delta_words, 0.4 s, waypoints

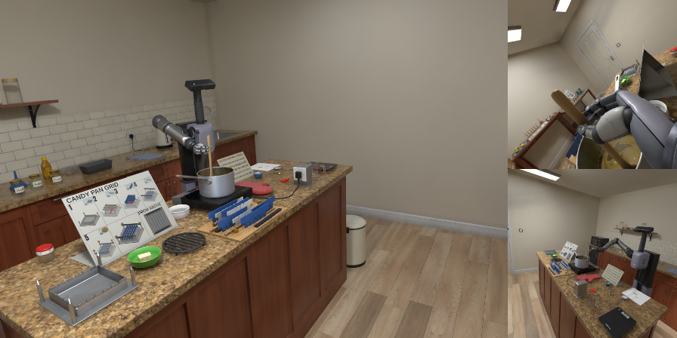R -280 361 1877, 91 5 -41, -41 4 -91, 10, tips 13 23 105, 21 45 105, 4 46 104, -9 37 46. Base. Camera 657, -2 26 97, 100 8 0

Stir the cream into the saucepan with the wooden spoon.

R right 32 up 1 near 1 close 10t504529488i497491496m500492496r500500500 B500500500
